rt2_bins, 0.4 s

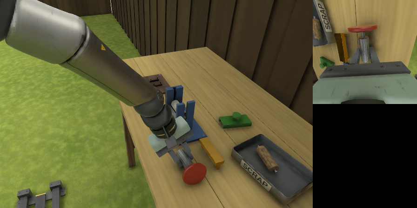R 666 -33 26, 40 -20 -89, -91 -6 -40, 28. Base. Camera 453 -414 544, 26 76 -60, 95 -33 -1

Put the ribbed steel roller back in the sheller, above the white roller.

0 124 140 167 135 122 129 252 128 128 128
